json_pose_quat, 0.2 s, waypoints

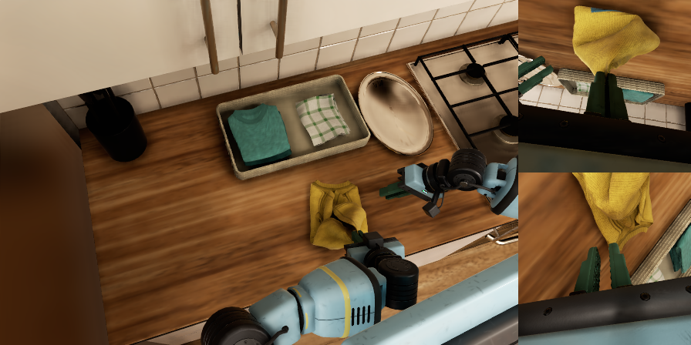R 595 -149 997, 23 52 -82, 34 75 57, 13. L 502 -17 1047, 63 -9 -77, 14 99 0, 2. Base. Camera 325 279 1944, 40 -13 -91, -29 -96 1
{"right": {"position": [0.595, -0.149, 0.997], "rotation": [0.058, 0.203, 0.932, 0.294], "gripper": 0.013}, "left": {"position": [0.502, -0.017, 1.047], "rotation": [0.338, 0.065, 0.939, -0.024], "gripper": 0.002}, "base": [0.000, 0.000, 0.000]}

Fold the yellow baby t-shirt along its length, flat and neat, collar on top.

{"right": {"position": [0.608, -0.124, 1.004], "rotation": [0.057, 0.225, 0.939, 0.255], "gripper": 0.022}, "left": {"position": [0.502, -0.016, 1.047], "rotation": [0.338, 0.064, 0.939, -0.025], "gripper": 0.000}}
